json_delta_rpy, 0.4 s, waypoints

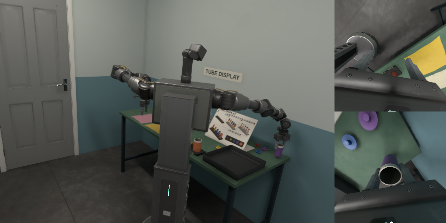R 493 -723 888, 0 0 -100, 43 -90 0, 50. L 431 400 1032, 0 0 -100, 100 1 0, 88. Base. Camera -1347 -240 1636, 93 23 -30, 26 -96 7

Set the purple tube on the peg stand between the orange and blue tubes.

{"right": {"position": {"x": -16.7, "y": 34.0, "z": 51.0}, "rotation": {"roll": 0.0, "pitch": 0.6, "yaw": 0.3}, "grip": 0.42}, "left": {"position": {"x": -0.3, "y": 0.4, "z": 0.0}}}
